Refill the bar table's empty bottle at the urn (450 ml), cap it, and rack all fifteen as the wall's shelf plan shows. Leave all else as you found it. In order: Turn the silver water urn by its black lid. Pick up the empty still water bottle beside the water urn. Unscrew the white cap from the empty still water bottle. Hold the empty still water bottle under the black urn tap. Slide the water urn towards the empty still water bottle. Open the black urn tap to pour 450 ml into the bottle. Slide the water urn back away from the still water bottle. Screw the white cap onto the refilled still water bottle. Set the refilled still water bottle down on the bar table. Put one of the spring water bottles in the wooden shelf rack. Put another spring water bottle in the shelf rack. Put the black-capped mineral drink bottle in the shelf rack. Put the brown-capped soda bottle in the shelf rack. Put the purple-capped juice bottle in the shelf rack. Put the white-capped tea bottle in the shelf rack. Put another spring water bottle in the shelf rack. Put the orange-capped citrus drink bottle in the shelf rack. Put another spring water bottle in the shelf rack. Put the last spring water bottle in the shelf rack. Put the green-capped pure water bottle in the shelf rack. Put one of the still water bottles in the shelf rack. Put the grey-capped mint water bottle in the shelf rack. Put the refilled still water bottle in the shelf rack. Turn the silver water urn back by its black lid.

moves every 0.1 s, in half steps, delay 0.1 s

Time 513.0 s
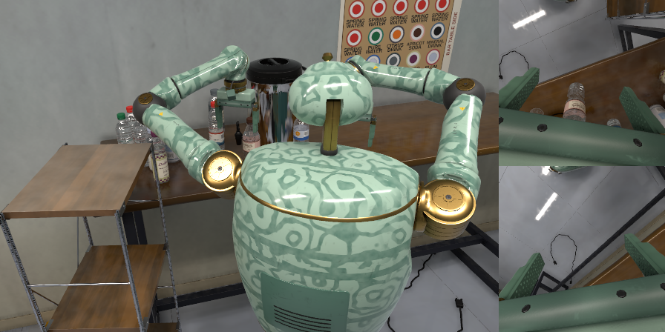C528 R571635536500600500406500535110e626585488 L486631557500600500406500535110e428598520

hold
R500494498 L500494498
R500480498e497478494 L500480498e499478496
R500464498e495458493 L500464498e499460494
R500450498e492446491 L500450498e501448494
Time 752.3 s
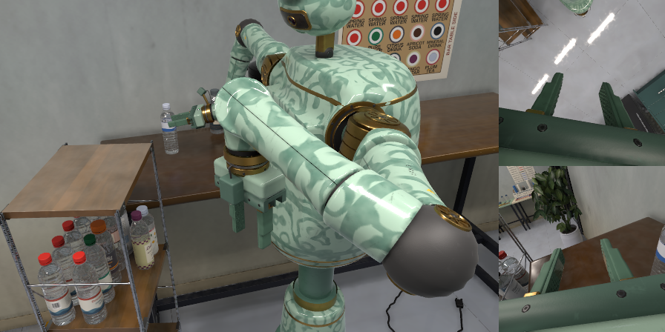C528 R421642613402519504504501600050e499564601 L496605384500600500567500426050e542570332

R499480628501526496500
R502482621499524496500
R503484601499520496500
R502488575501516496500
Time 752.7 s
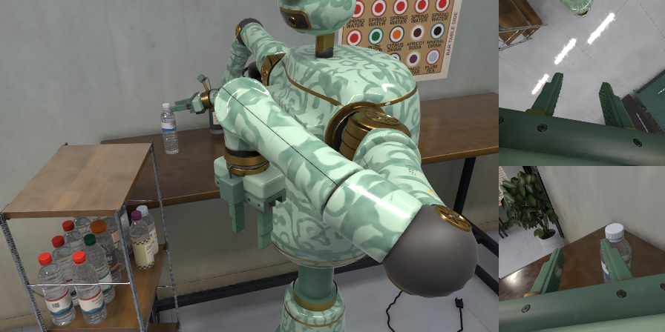C528 R420638643405523521522501598050e499565601 L496605384500600500567500426050e542570332

R501492542
R501498516500504500500
hold
hold
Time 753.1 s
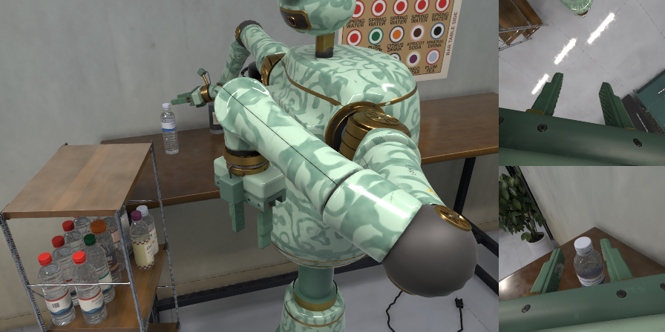C528 R420636651407524526527500596050e498566601 L496605384500600500567500426050e542570332

R484512503
R467522508
R453528512
R449528512500500500497
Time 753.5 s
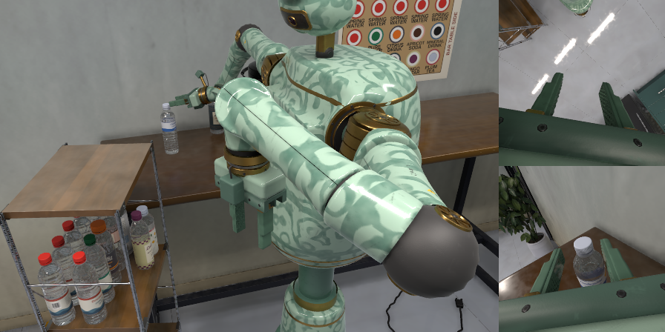C528 R416639652407524526527500596050e498573602 L496605384500600500567500426050e542570332

R455522511
R465514510
R481506507
hold
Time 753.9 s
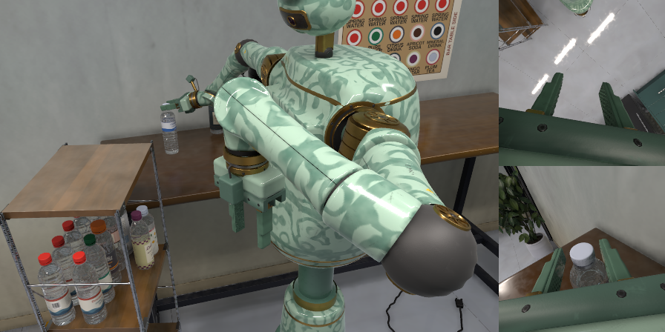C528 R407644654407524526527500596047e497583602 L496605384500600500567500426050e542570332

R500498500
R500498500500500500473
hold
hold
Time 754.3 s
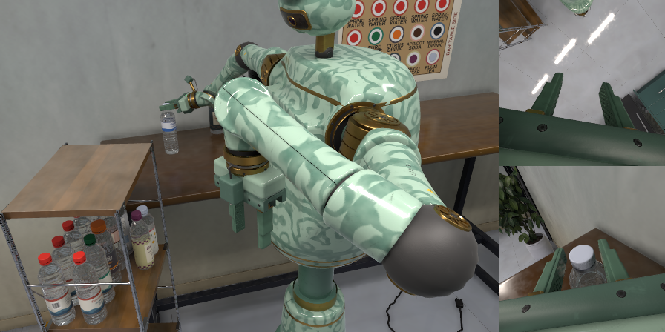C528 R406644655407524527527500596030e497583602 L496605384500600500567500426050e542570332

hold
hold
hold
R503486481500496500500
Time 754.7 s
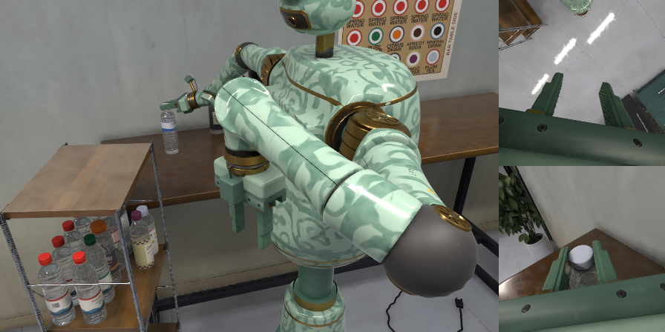C528 R406644654407524527527500596030e497583602 L496605384500600500567500426050e542570332

R508476460500488500500
R514476423500478500500
R520486389500466500500
R525492370500460500500
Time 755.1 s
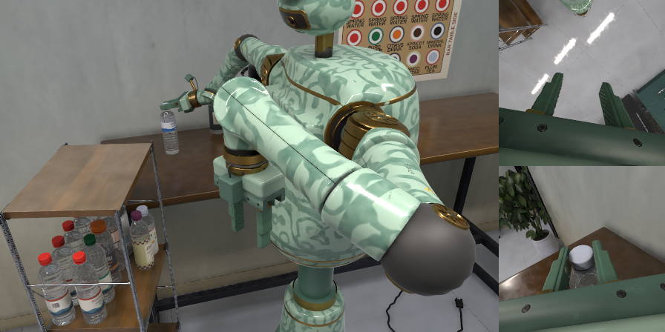C528 R408641646405524519519500598030e497575602 L496605384500600499567499426050e542570332

R526494366500460500500
R526496364500462500500
R526494366498464502500
R531494369498470502500
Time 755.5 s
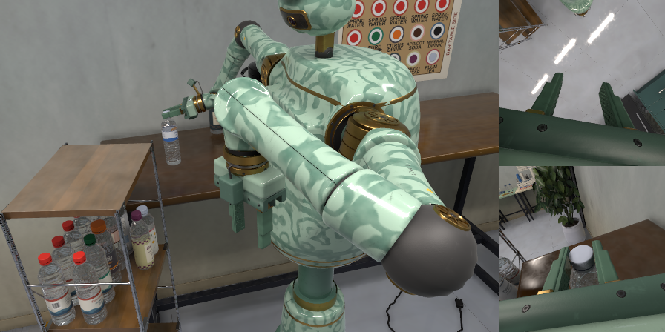C528 R414640615404525490490500599030e498563601 L496605384500600499567499426050e542570332

R536492372500480502500
R538492372500488500500
R540490376
R541494380498502502500
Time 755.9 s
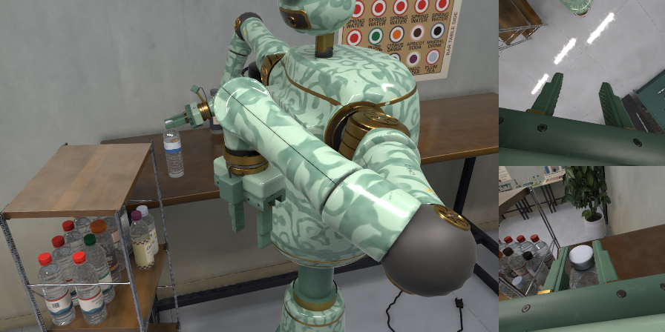C528 R422640588406525479478500598030e499557600 L496605384500600499567499426050e542570332

R539498380498506502500e496512501
R533506379
R527516380500502500500
R519526381
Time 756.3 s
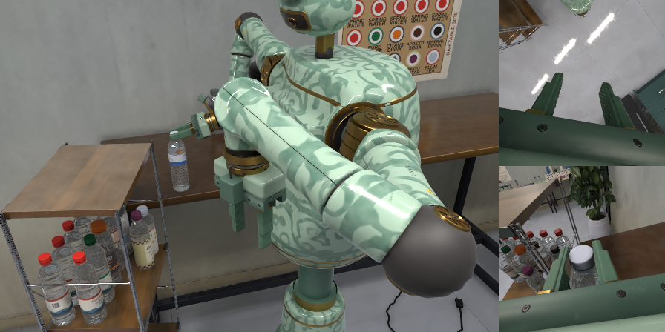C528 R429640566405524482481500598030e498561600 L496605384500600499567499426050e542570332

R513534382
R509542383
R507546381500496500500
R504548380
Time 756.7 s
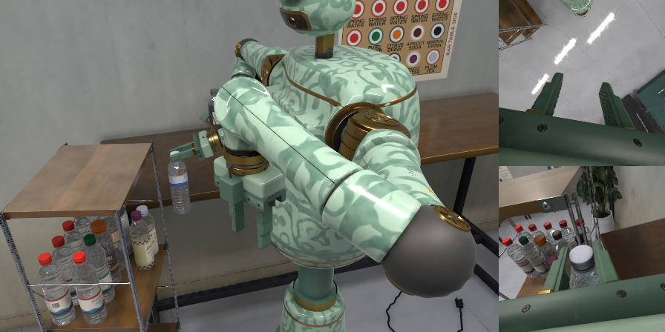C528 R432649539405524483482500598030e498593601 L496605384500600500567499426050e542570332

R504548380498494500500
R502548380498494500500
R503548382500494500500
R498544381500494500500e486604417
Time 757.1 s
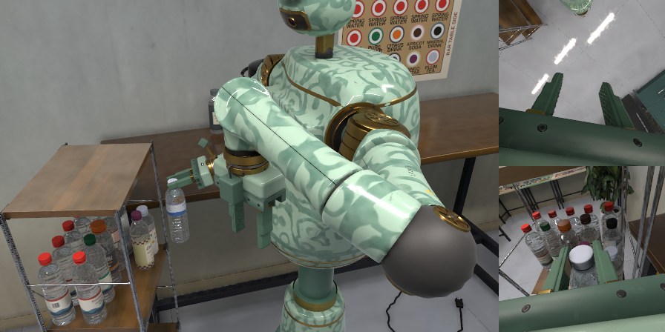C528 R433660513405524480480500598030e498622588 L496605384500600500567499426050e542570332

R494542379500492500500e479588412
R486538379498490500500
R482536379498488500500
R481532384500488500500
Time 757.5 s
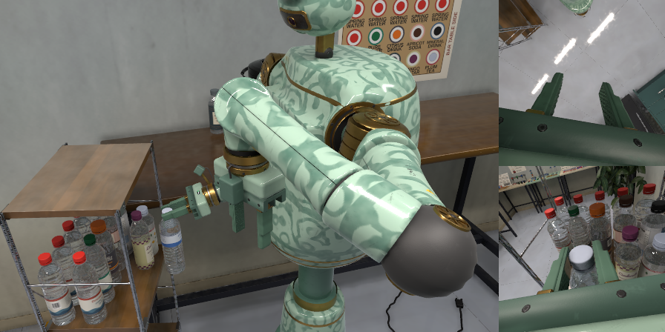C528 R430669488406524476475500597030e493639568 L496605384500600499567499426050e542570332

R480528392500490500500
R484522414500490500500
R490514439500492500500
R495508470
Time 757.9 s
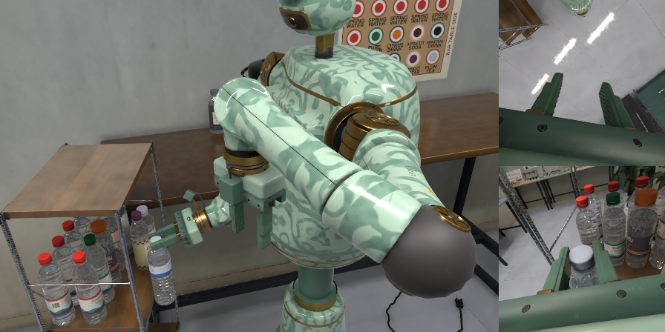C528 R426674467408524469468500595030e489645553 L496605384500600500567499426050e542570332

R499502492
hold
hold
hold
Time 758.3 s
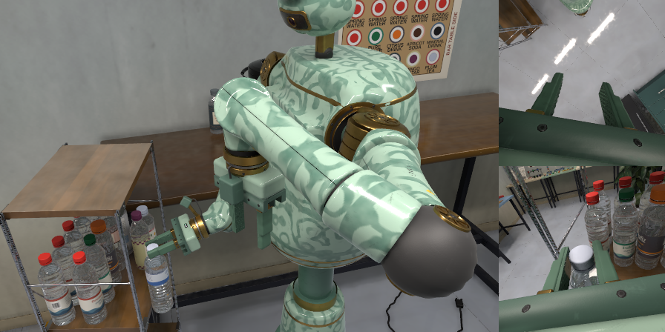C528 R426675465408524468467500595030e489646552 L496605384500600500567499426050e542570332

R475498494
R447498488e465490482
R422498483
R412500480
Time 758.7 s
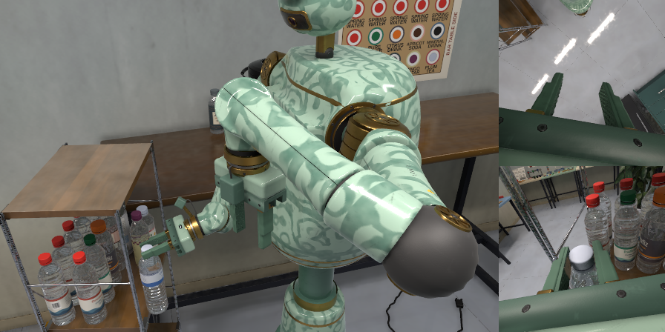C528 R421675463408524468467500595030e485645549 L497605384500600500567500426050e542570332

R417498479
R434500483
R464508490
R486514498
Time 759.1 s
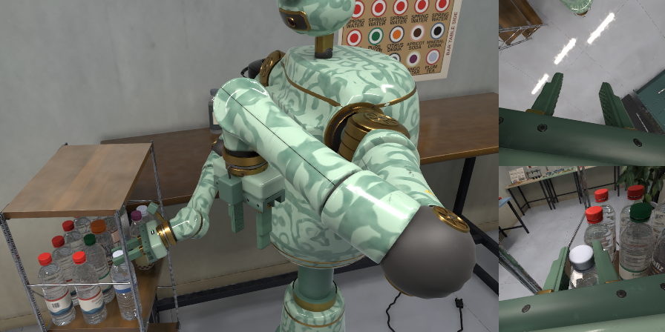C528 R402676459408524468467500595030e476642541 L496605384500600500567499426050e542570332

R498512500
hold
hold
hold
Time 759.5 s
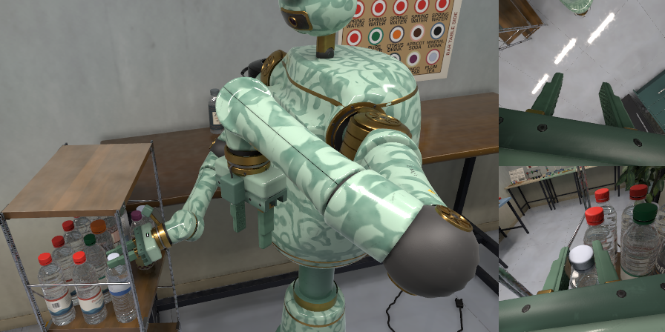C528 R402677458408524468467500594030e476642540 L497605384500600500567500426050e542570332

R500508502500500498514
hold
hold
hold
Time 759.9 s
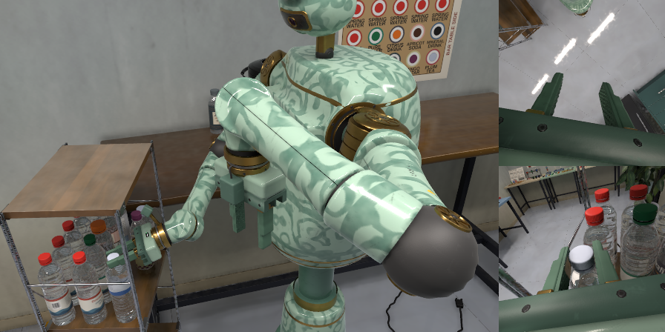C528 R401677458408524468467500594030e476642540 L497605384500600500567500426050e542570332

hold
hold
R507498503
R528492510
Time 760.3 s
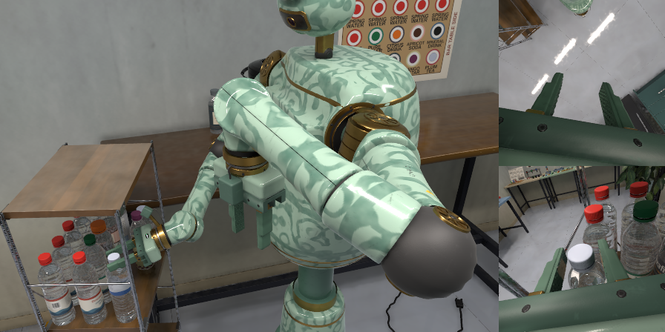C528 R401678458408524468467500594044e476642540 L496605384500600500567500426050e542570332

R549484524
R558484555500504498500
R555490586500510498503
R551496609499512496500e541484588
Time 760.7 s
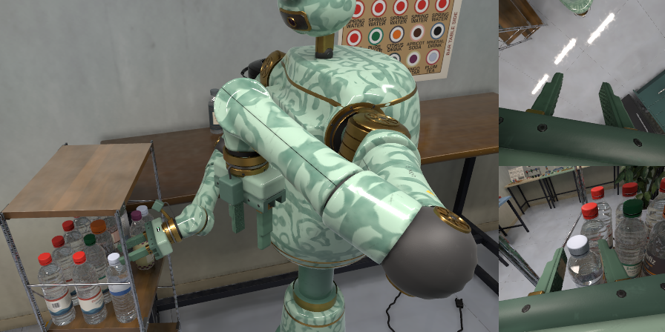C528 R411675467408525470469500595044e483642552 L496605384500600500567500426050e542570332

R547498622499514496500e540474595
R543500627499514496500
R544500629499514494505
R544498629499516494500
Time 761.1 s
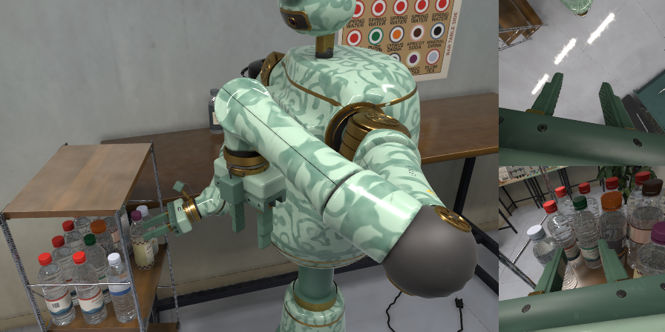C528 R421675492407529478478502597046e492635573 L496605384500600500567500426050e542570332

R540496629499518494500
R534494630499520494500
R530492631499522494500
R524490634499526494500
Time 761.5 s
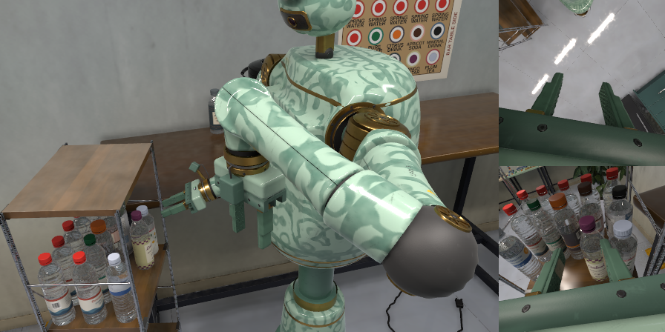C528 R429674519406533489490504599049e500622589 L496605384500600500567500426050e542570332

R520486634499528492503
R515482637498530490500
R511480638498532490500
R507478639499532492500
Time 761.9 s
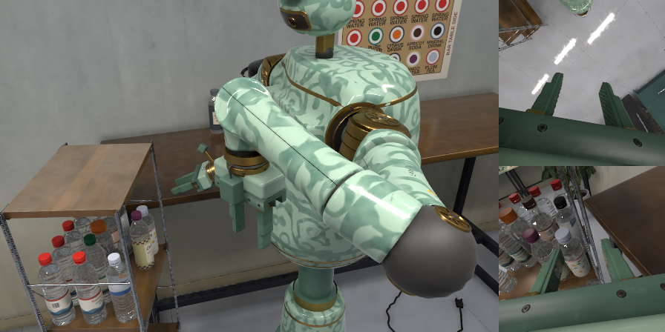C528 R433671547408540507510505599052e501603599 L496605384500600500567500426050e542570332

R507476639501534492500
R507474639500536490500
R511474640501536492503
R513472640501536494500
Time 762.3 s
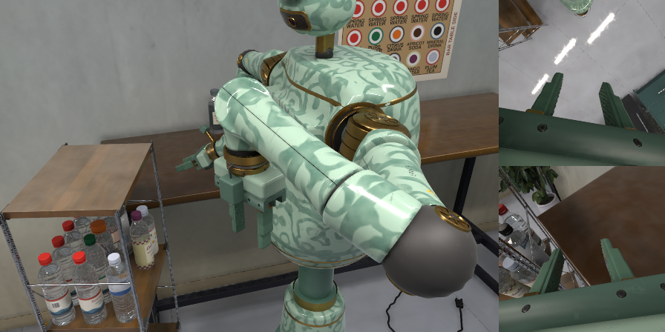C528 R434667572414545525530505595052e498587602 L496605384500600500567500426050e542570332

R517472639501538496500e487424494
R521470638501540496500e495434493
R523470638504540497500
R527468637504542499500
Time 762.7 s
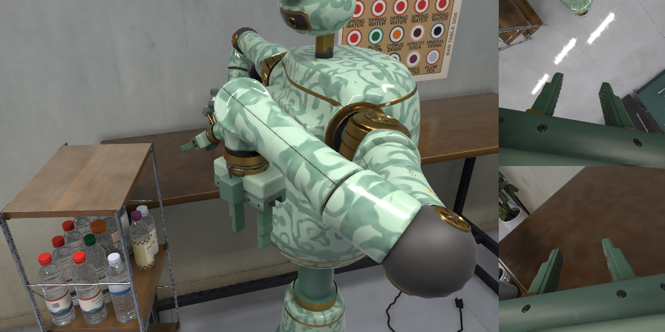C528 R438661605427549548556503582055e495567600 L496605384500600500567500426050e542570332

R528468635504542501503
R530468635506542501500
R532468635506542501500
R531468629506542501500
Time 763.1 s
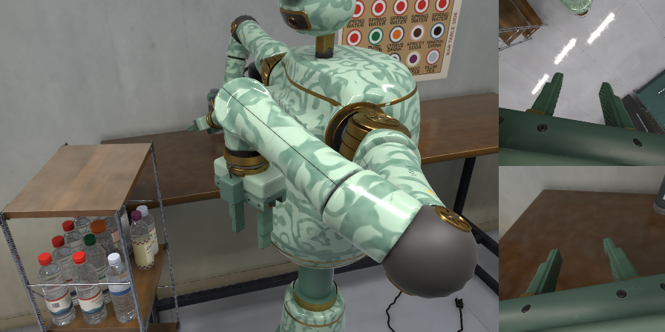C528 R444655633444547569578501563058e495560599 L496605384500600500567500426050e542570332

R530468619504538501500
R526474595504530501500
R520480570504524499500
R510490537502514500500
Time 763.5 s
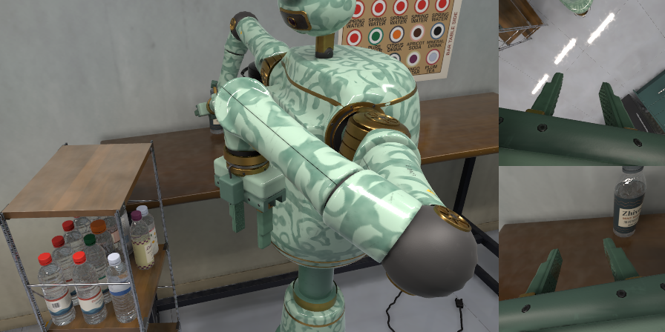C528 R449650655462544581591500542058e494559598 L496605384500600500567500426050e542570332

R504496513
hold
hold
hold
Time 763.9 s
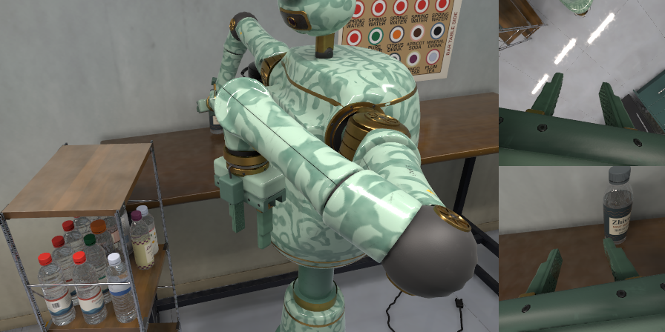C528 R450649658465544583592500539058e494559598 L496605384500600500567500426050e542570332

B500494500
B500484499
B500476498
B500474498
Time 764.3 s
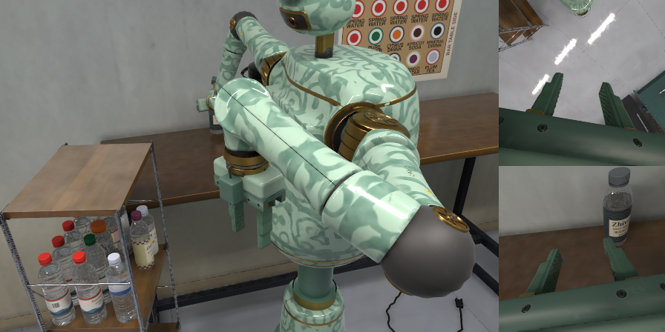C528 R449648660465543583592500539058e494559602 L496605385500600500567500426050e541570335

B500478499
B500488500
hold
hold
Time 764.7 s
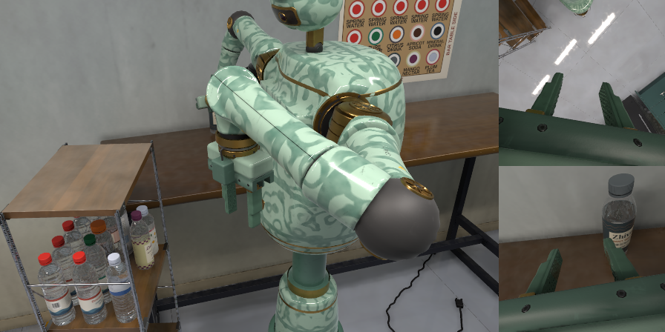C528 R447650672466544583592500538058e492559610 L493604397500600499567499426050e538570344

hold
hold
hold
hold
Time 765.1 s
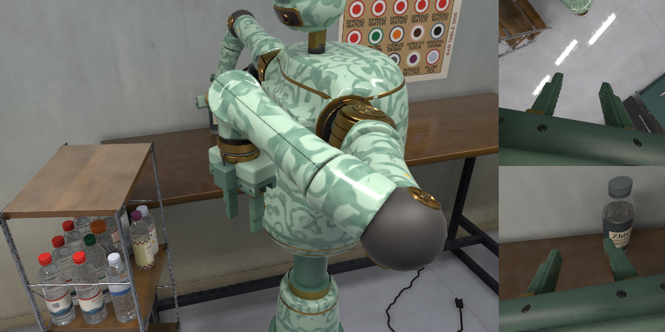C528 R448649669466544583592500538058e492559610 L493605395500600500567500426050e539570343

hold
hold
hold
hold
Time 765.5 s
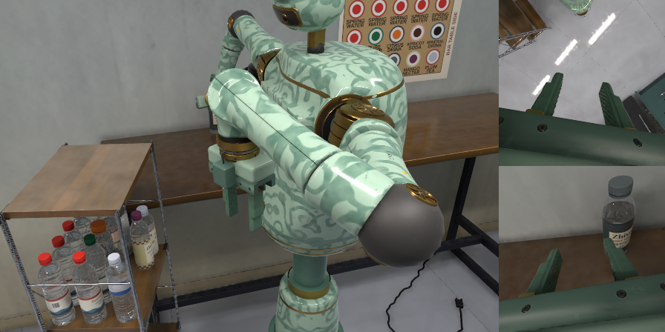C528 R448649670466544583592500538058e492559610 L493605395500600500567500426050e538570343

R508494521498504498500
R515482540496510499500
R522472559498520498500
R526466571500528500500
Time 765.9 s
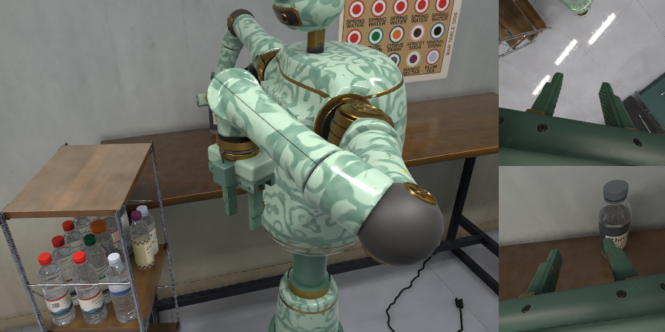C528 R449648674469545583594500535058e492558609 L493605396500600500567499426050e538570343

R527466575504532501500
R526468571509532503500
R524474557509524503500
R519478539508516501500
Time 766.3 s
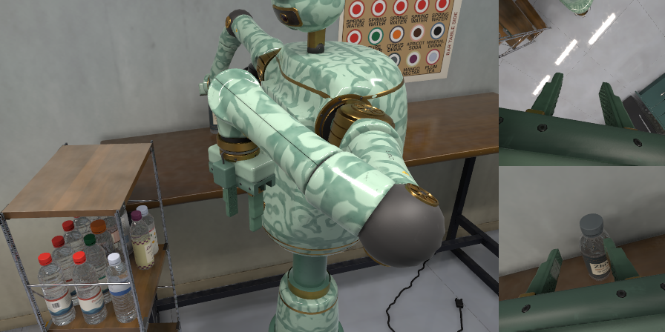C528 R455640691489542590599500512058e490560609 L493605395500600500567500426050e538570343

R513486518
hold
R500498500502500500500
hold
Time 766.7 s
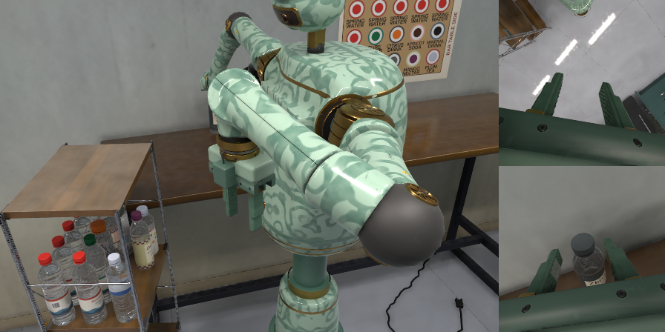C528 R457638695493540592600500507058e490560610 L493605395500600500567500426050e538570343

hold
R499514516
R495530533
R493540546
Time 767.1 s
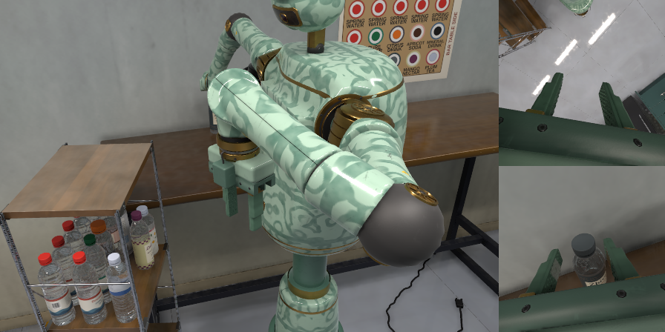C528 R457640697494539592600500507058e491566611 L493605395500600500567500426050e538570343

R494540552500500500497
R496534547
R498522537
R501510520
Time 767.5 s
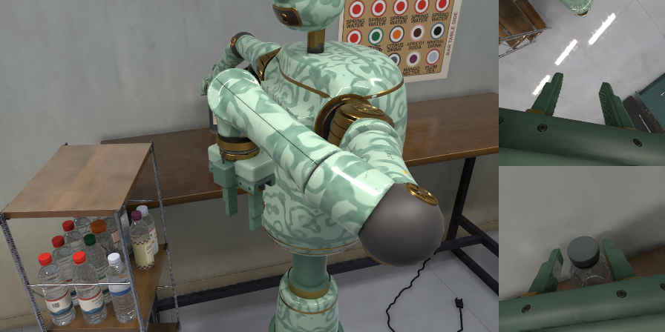C528 R455648707494539592600500507055e495582613 L493605395500600500567500426050e538570343

R501502506
hold
R500500500500500500476
R500500500
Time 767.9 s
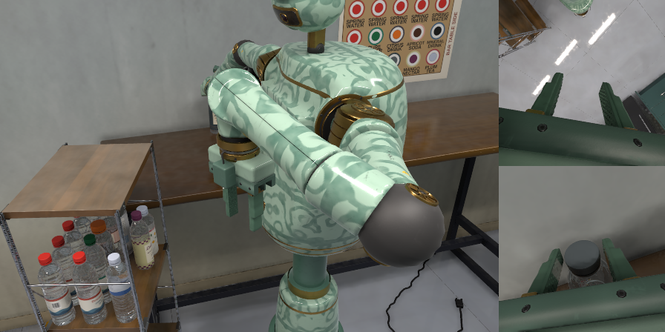C528 R455648709494539592600500507055e495584613 L493605395500600500567500426050e538570343

hold
hold
hold
hold
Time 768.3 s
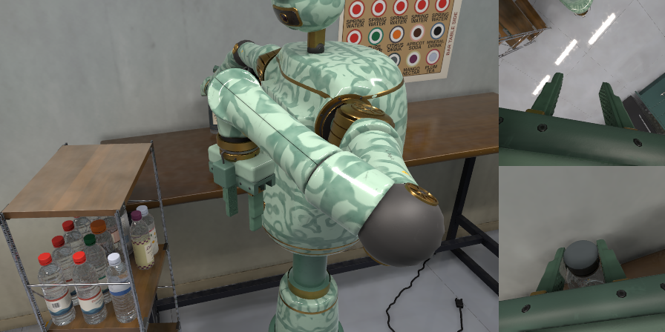C528 R455648709494539592600500507040e495584613 L493605395500600500567500426050e538570343

R493486485500496500500
R484474464500492500500
R468472432500486500500
R459480399500482500500
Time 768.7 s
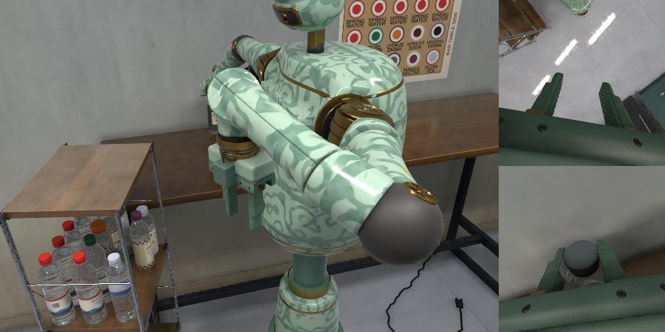C528 R453646704490539591599500511040e492573612 L493605396500600499567499426050e538570343

R452486382500478500500
R447488379500476500500
R447492379500476500500
R448494381500474500500
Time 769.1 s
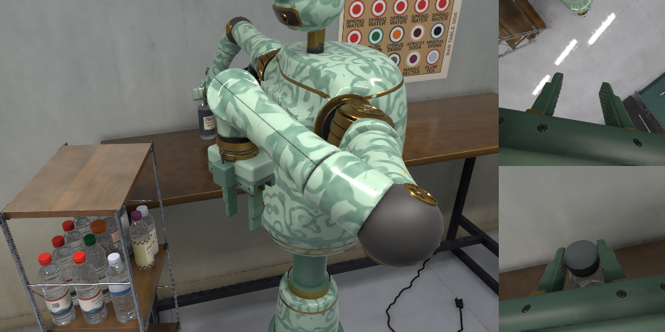C528 R443644679475540588596500527040e490561610 L493605395500600499567499426050e538570343

R446492379502474502500
R445490377502474502500
R445490375500474500500
R447492375500474500500
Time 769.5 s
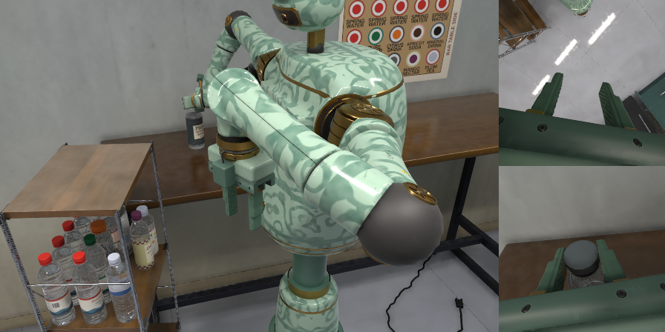C528 R432644653460540583590500544040e490559609 L493605395500600499567499426050e538570343

R449494377500476502500
R451494376500476502500
R459492375500476500500
R469494371500476500500
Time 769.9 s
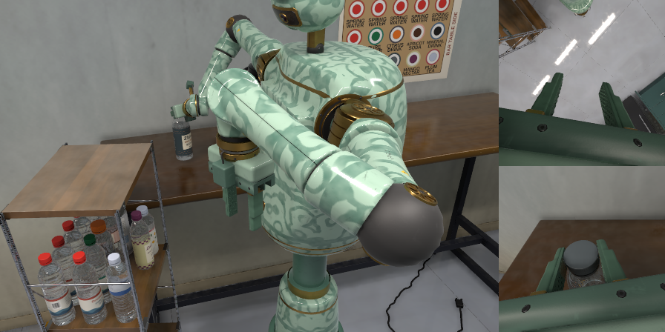C528 R424643631448540575582500557040e490564610 L493605395500600499567499426050e538570343

R481496371500476502500
R489498372500478502500
R501498370500480502500
R509500371500480502500
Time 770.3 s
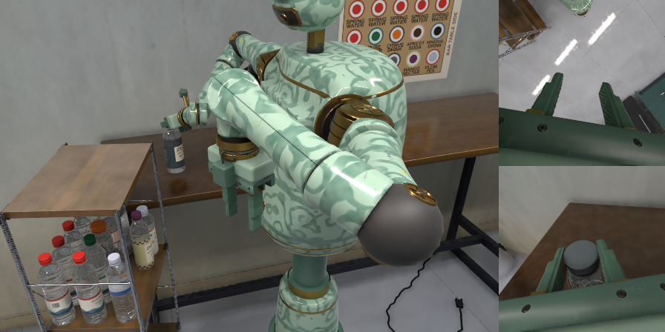C528 R420643604437540566572500569040e492579613 L493605395500600500567499426050e538570343

R517500369500482502500
R523502370500482502500
R529508371500482502500
R532514377500482502500
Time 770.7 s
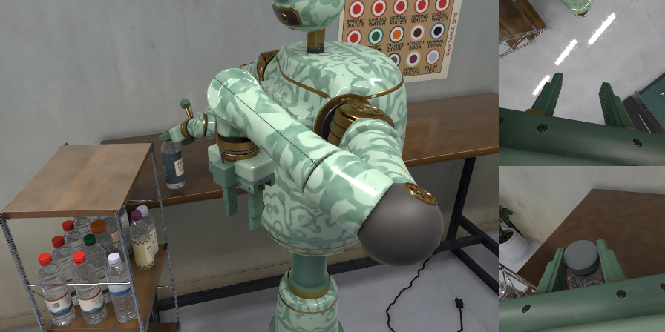C528 R424644574427540556561500579040e496614605 L493605395500600499567499426050e538570343

R538532386500478500500
R542550398500476500500
R538566400500474500500
R524564399498472500500
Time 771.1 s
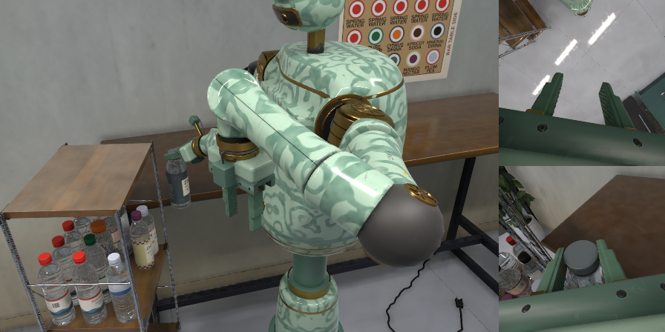C528 R431651553421539546550500586040e498627596 L493605395500600500567499426050e538570343

R504560390498468500500
R487554383500468500500
R478550378500468500500
R476548378498466500500
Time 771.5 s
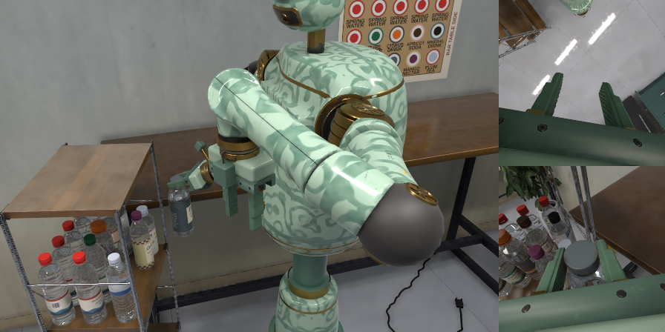C528 R433665530413539529532500595040e494637585 L493605395500600499567499426050e538570343

R478546382498466500500e447514440
R480544392500470498500
R484534414500476498500
R490524439500482500500
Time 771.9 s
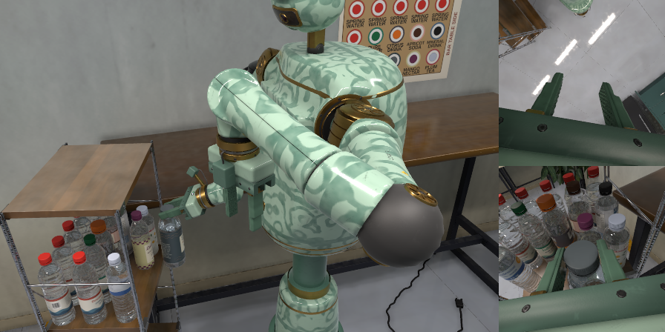C528 R428676503408539507508500600040e483642569 L493605395500600499567499426050e538570343

R495512468500490500500
R498502490
hold
hold
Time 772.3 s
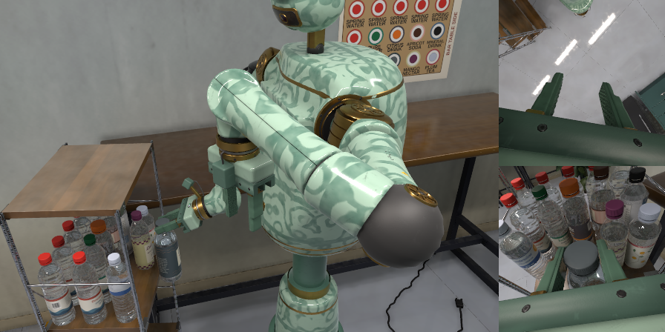C528 R427679496408540502502500600040e482642566 L493605395500600500567499426050e538570343

R474498500
R447498499
R423498499
R413498498
